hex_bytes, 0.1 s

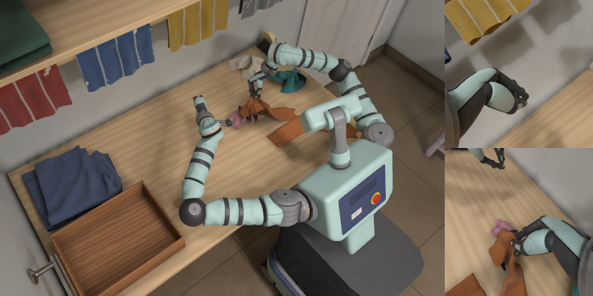R 153 1109 1000, 10 88 -45, -82 33 46, 0, tips 19 44 101, 19 55 108, 4 31 99. L -73 1101 954, -15 73 67, 37 66 -65, 0, tips 11 -35 102, 19 -41 105, 3 -41 105. Base. Camera 2052, 1 83 56, 100 -2 0

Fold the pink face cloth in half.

800800800800800800FFF8008008008008008008008008008098098087D77FC7FBFFF80D81180E7F77F980E7FC7EA803800800800
